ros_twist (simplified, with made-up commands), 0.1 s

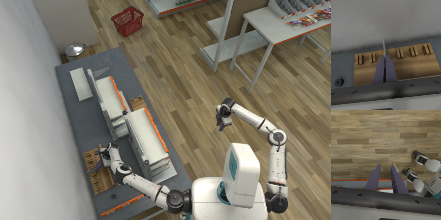R 541 -62 359, 0 -1 -100, -96 -27 0, 30. L 356 773 96, -25 56 -79, 91 41 1, 2. Base. Camera -196 277 1709, 54 1 -84, 0 -100 -1

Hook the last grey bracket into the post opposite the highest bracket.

right_twist: {linear: {x: 0.000, y: 0.000, z: 0.000}, angular: {x: 0.00, y: 0.00, z: 0.00}}
right_gripper: {position: 0.030}
left_twist: {linear: {x: 0.007, y: -0.053, z: 0.227}, angular: {x: -0.10, y: 0.05, z: -0.13}}
left_gripper: {position: 0.000}
cmd_vel: {linear: {x: 0.000, y: 0.000}, angular: {z: 0.00}}
